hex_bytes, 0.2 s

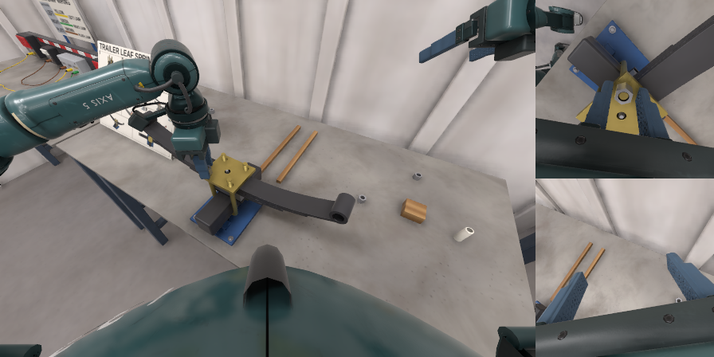R 348 132 433, -12 65 75, 99 2 14, 98. L -138 325 326, 0 100 0, -3 0 100, 29. Base. Head 0 48. Camera 483, 0 74 67, 100 0 0

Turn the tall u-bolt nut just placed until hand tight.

8008008008008008001C17FF7FB800800800800FF4800800800800800
